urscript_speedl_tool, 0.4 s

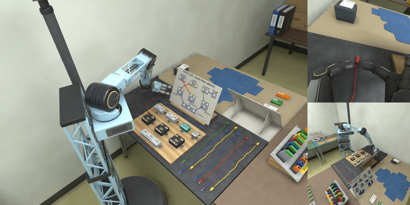R -48 1340 1729, 60 64 49, 71 -14 -69, 17, tips 0 -21 158, 30 124 157, 0 19 160, -30 125 157. Camera 1393, -7 66 75, 99 11 0

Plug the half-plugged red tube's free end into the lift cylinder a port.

speedl(in_tool([0.000, 0.001, 0.013, 0.00, 0.00, 0.00]), a=5)
rq_move(227)
set_thumb([0.000, 0.000, 0.000])
set_index([0.000, 0.000, 0.000])
set_middle([0.000, 0.000, 0.000])
set_ring([0.000, 0.000, 0.000])
